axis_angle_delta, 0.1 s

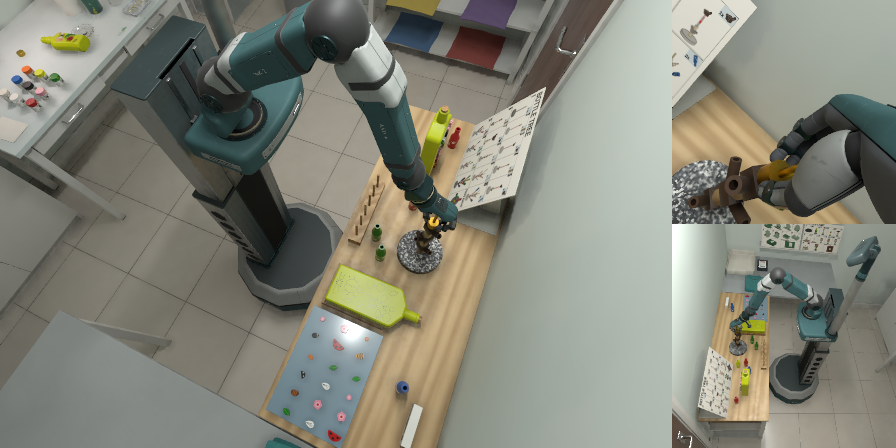R 586 32 258, -7 -1 -100, 100 4 -7, 20, tips 16 29 124, 21 63 125, 4 64 125. Base. Camera 550 -422 1163, -21 35 -91, 91 41 -6

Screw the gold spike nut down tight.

position: 0.1 -0.2 0.2; rotation: 0.54 -0.11 -0.83 28.4; gripper: 0.5; thumb: 0.0 1.3 -0.4; index: 0.0 -0.7 -0.2; middle: 0.0 -0.3 -0.1
base: 0.0 0.0 0.0
